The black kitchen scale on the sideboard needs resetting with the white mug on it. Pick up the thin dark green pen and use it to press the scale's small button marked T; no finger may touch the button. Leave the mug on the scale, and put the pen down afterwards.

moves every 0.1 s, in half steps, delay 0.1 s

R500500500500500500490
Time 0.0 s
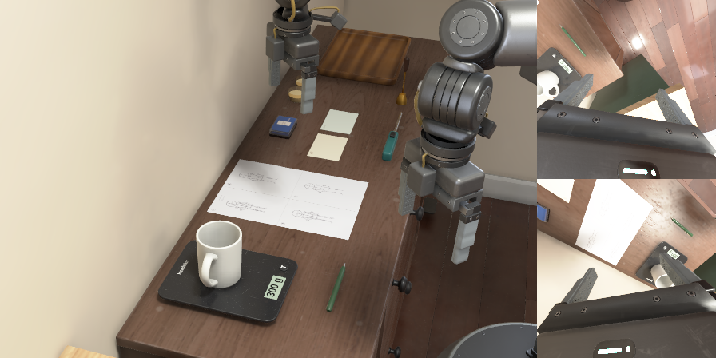C534 R513667560500600500546500411110e544582611 L559665457500600500546500411110e620583449

R505506488500498500500
R511514472500494500481
R519528451500486500500
R527540434500480500490
R532552422500476500500
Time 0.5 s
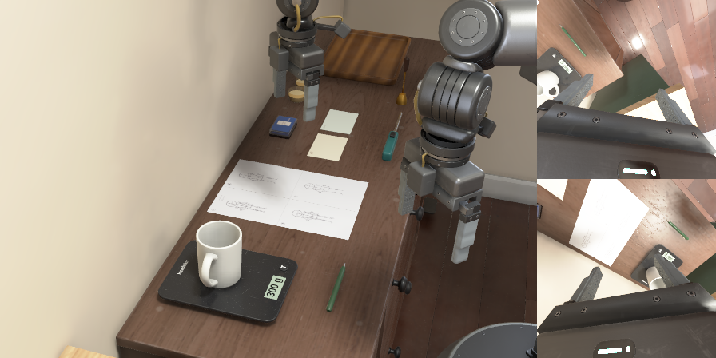C534 R516671552500600500553500415081e543585605 L559665458500600500546500411110e620583449

R535556417500472500490
R535562416500470500500e503532422
R535566417500468500490e507534421
R532568422498466501500e509538423
R532572422498464501491
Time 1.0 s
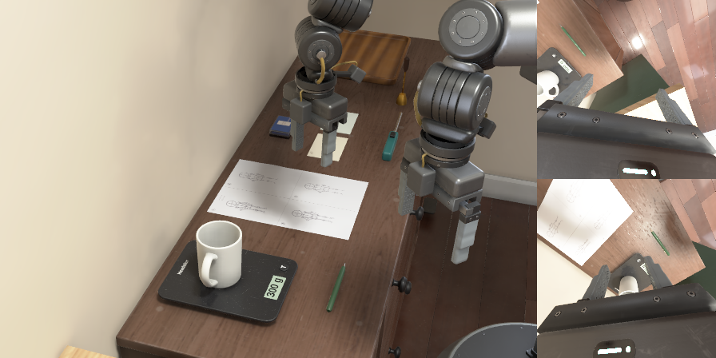C534 R523685534500600501570500429061e544592590 L559665457500600500546500411110e620583449

R529574425498464501500
R530578427500466500490
R529580432500466500500
R527582434498466501500
R524584444499468502500e521572442
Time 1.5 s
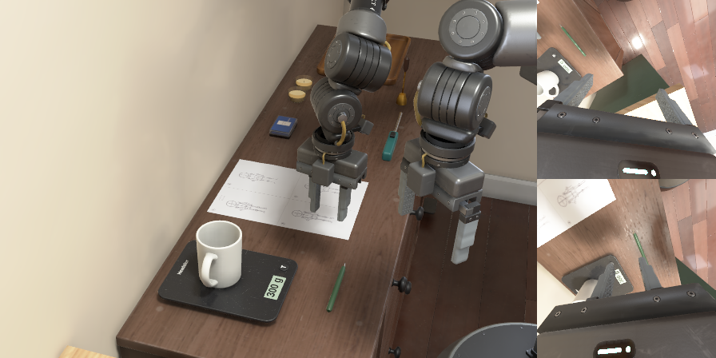C534 R531706515501600500589500455042e549608568 L559665457500600500546500411110e620583449

R520580453499472502500
R514568463500480500500
R509554475500488500500e518552468
R506534486e508540485
hold
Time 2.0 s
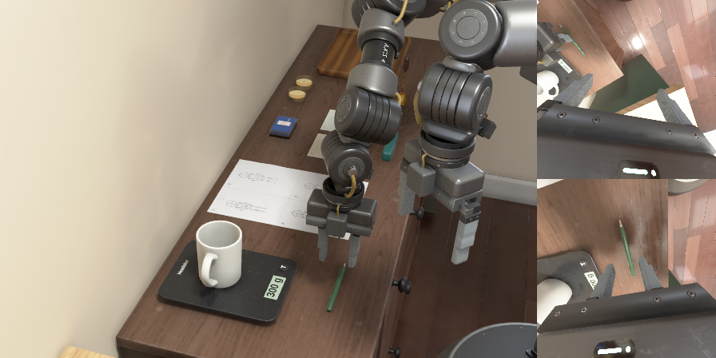C534 R534721506500600500595500470042e553622558 L559665457500600500546500411110e620583449

R500502500
hold
hold
R500524500
R500546500
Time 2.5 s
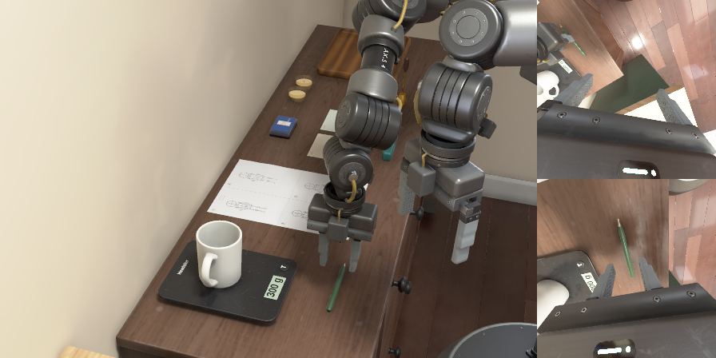C534 R534722506500600500595500469042e553623558 L559665457500600500546500411110e620583449

R502562499500498500500
R500556500e510550491
R502544499e509544495
R502528501500502500460
R500514500500500500460
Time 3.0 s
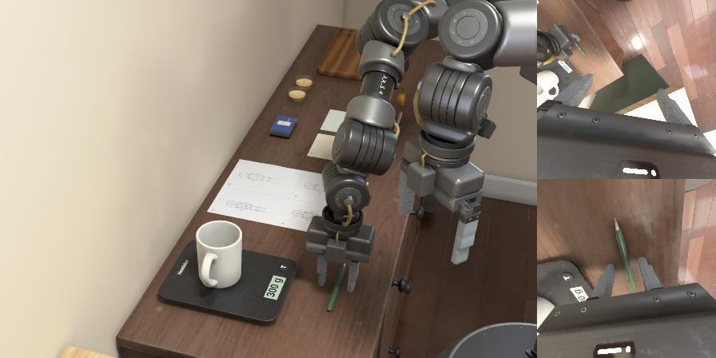C534 R534734506500600500595500470042e555633556 L559665457500600500546500411110e620583449

R500506500500500500460
R500502500500500500471
hold
hold
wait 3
R496482501493500504500
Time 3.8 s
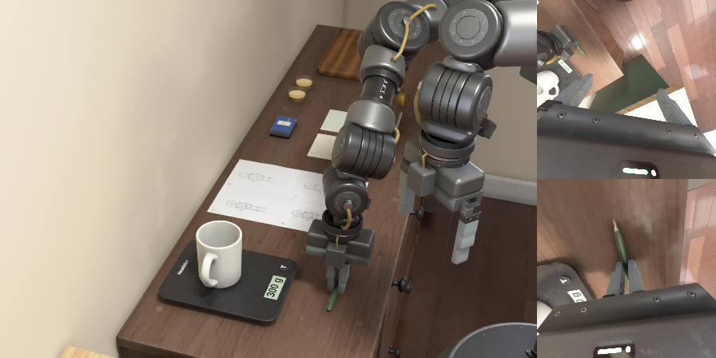C534 R534735506500600500595500470009e556635556 L559665457500600500546500411110e620583449

R490462503485502506500
R483444505474502509500
R481442505468502511500
R475444507463502515500
R472448506461504515500
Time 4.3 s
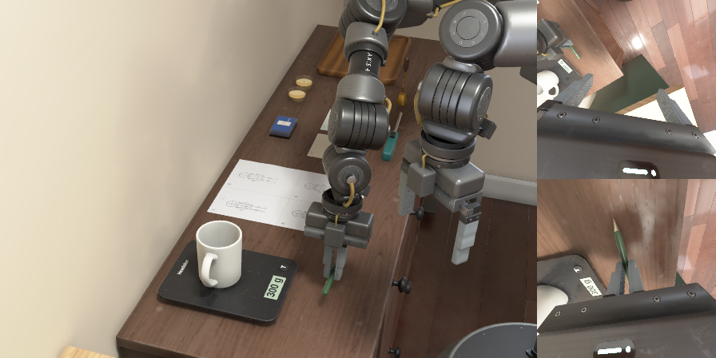C534 R532727507494599486595501469009e546628569 L559665457500600500546500411110e620583449

R471456506458504514500
R469460507458502514500e468500602
R467466509460502513500e476508598
R467470509460502513500e481516597
R467476509460502513500e488530591
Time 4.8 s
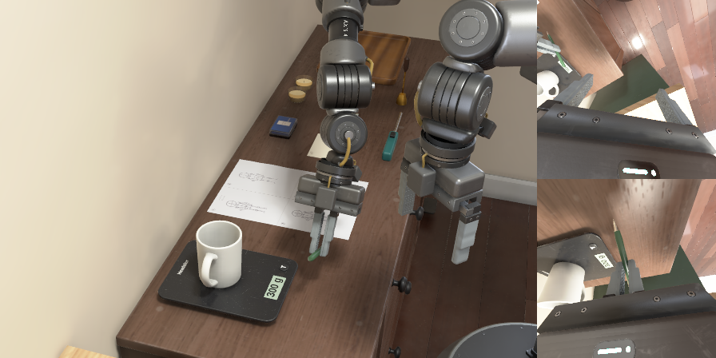C534 R524716508481587455594502466009e537625595 L559665457500600500546500411110e620583449

R465478508458502514500e493534587
R463480508458502514500e499544585
R463486510458502514500
R463488510460502513500
R465492510464502512500
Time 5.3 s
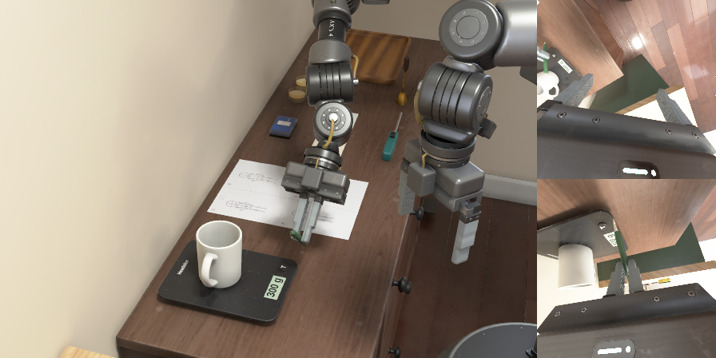C534 R515710511471563428593501463009e536637618 L559665457500600500546500411110e620583449

R469496509470502511500
R477500506477502508500
R487500504
R494500502494500502500
hold
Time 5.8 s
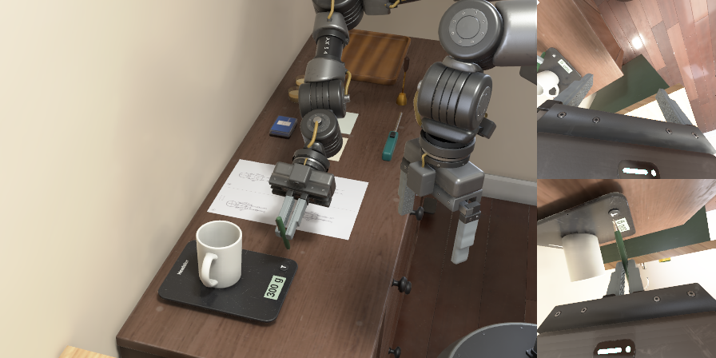C534 R509709513466546418592500462009e538645624 L559665458500600500546500411110e620583449

hold
hold
R500502492
R495504483
R493508475
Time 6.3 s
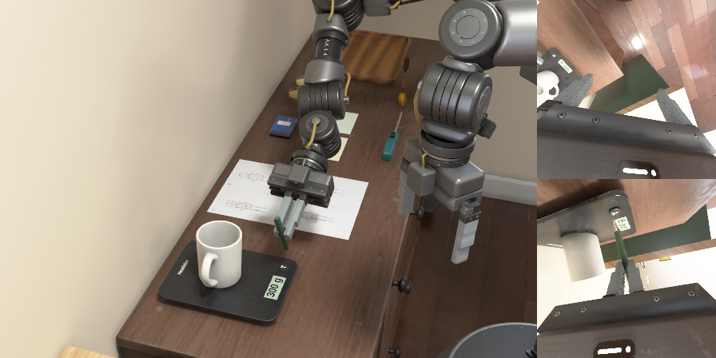C534 R509710512466545417593500462009e539645623 L559665458500600500546500411110e620583449

R491512474
R492518479
R494520487
R498520494e502508485
R500518500
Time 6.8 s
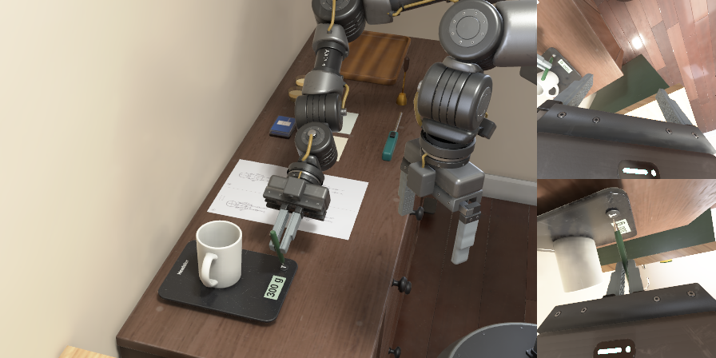C534 R507714507466545417593500462009e539648617 L559665457500600500546500411110e620583449

R501514502
R503514503
hold
R502512501502500499500
hold
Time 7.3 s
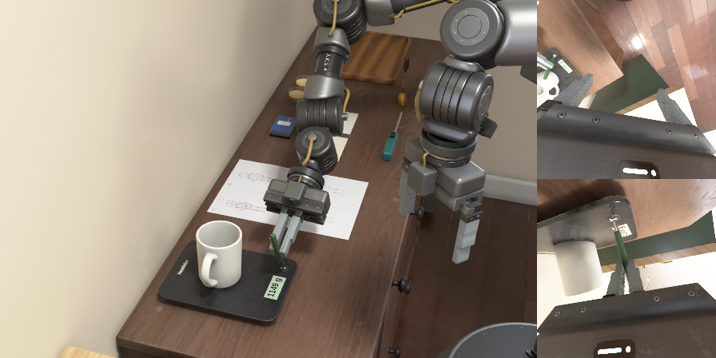C534 R507715507466544417592500462009e539649616 L559665458500600500546500411110e620583449

hold
R507494502506500498500
R513478503513500496500
R525470499524498491500
R532472497532498489500
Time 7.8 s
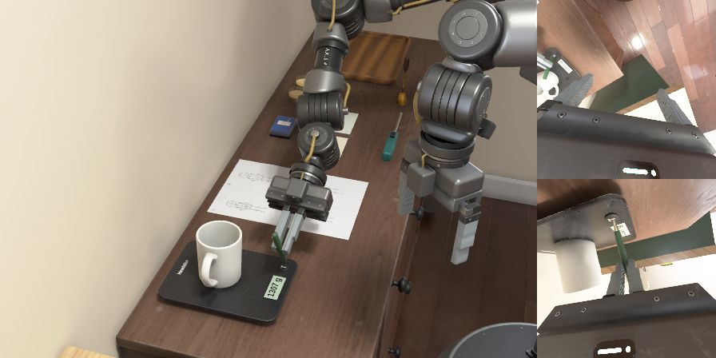C534 R509712507467552421593501462009e538644616 L559665458500600500546500411110e620583449

R541486497538498487500
R543498496540498487500e492434442
R539508497540498487500e497440430
R539514497542498486500 L500500500
R537522500541498484500
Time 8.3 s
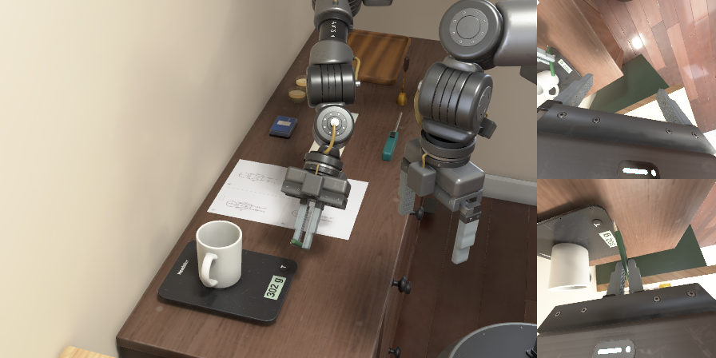C534 R519712506476577441593502464009e536629603 L559665457500600500546500411110e620583449

R539524499539498485500
R537530500540498487500
R537532498540496487500
R533536499539496485500
R533540499539498485500
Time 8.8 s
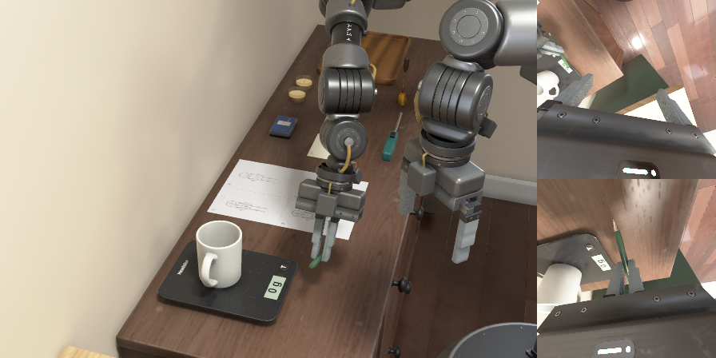C534 R527718506486593466594502467009e539625587 L559665458500600500546500411110e620583449

R531546500539498485500
R529550500538496487500
R523552500534496488500
R519552501526498491500
R511542501515500494500
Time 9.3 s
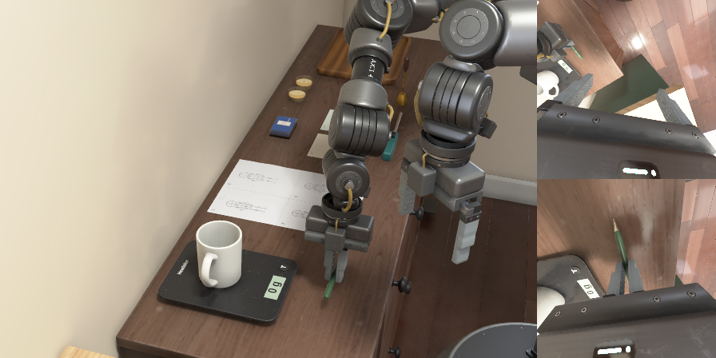C534 R534731506499600497595500470009e553633559 L559665457500600500546500411110e620583449

R504530501506500498500
R500516500
hold
hold
R500502500500500500500
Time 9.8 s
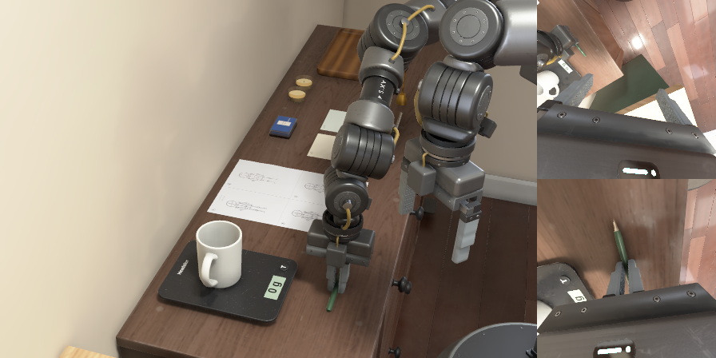C534 R534735506500600500595500470009e556636556 L559665458500600500546500411110e620583449

hold
hold
R501502502500500500522
hold
hold
hold
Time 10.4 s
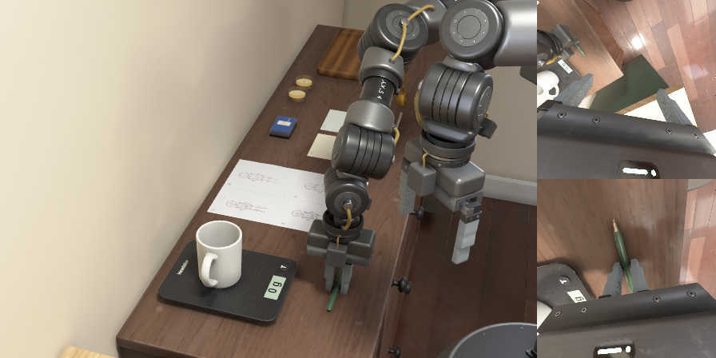C534 R534735506500600500595500470024e556636556 L559665457500600500546500411110e620583449

hold
hold
R500490500
R500474500
R501452504500500500522e485454513
R509432510
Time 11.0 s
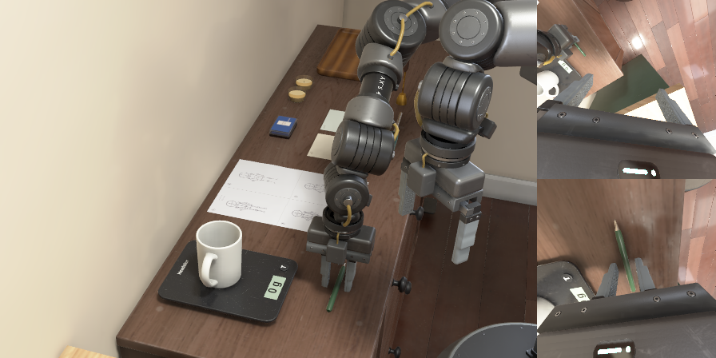C534 R534731506500600500595500470031e554632558 L559665457500600500546500411110e620583449

R518418520500500500540
R528414532500500500540
R534420540500500500540
R538430546500500500540
R539446543499500498531
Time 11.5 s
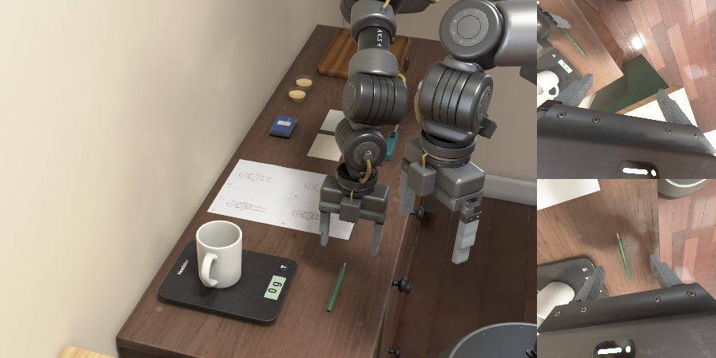C534 R541712514499600500595501470093e547617569 L559665458500600500546500411110e620583449

R534460538
R524476527
R512490513502500499500
R505498503
hold
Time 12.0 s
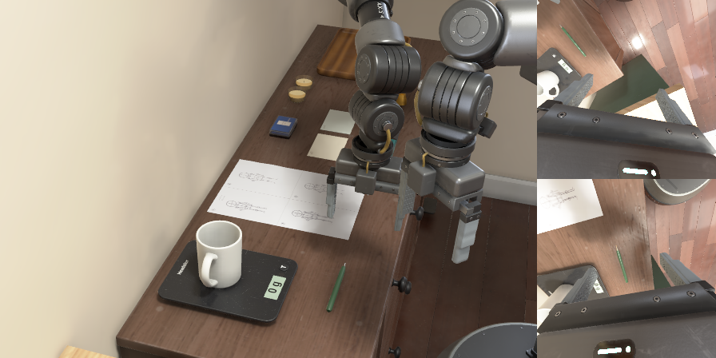C534 R546706519500600500595500470110e544613575 L559665458500600500546500411110e620583449

hold
hold
hold
hold
hold
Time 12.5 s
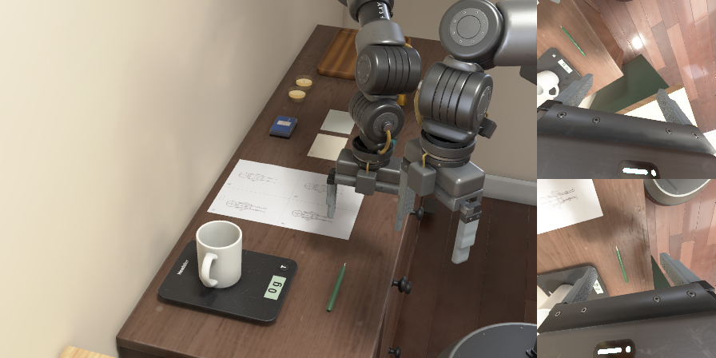C534 R546706519500600500595500470110e544613575 L559665458500600500546500411110e620583449

hold
hold
hold
hold
hold
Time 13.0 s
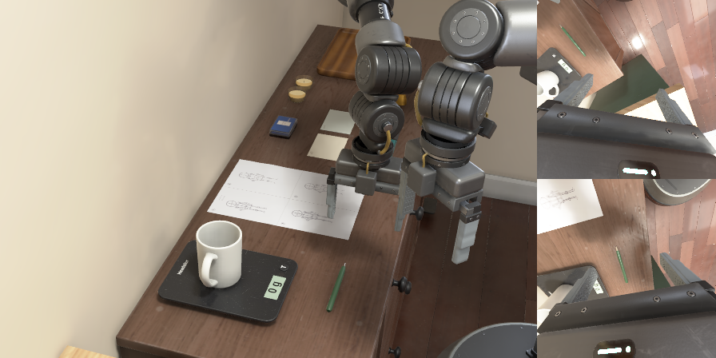C534 R546707519500600500595500470110e544613575 L559665457500600500546500411110e620583449

done
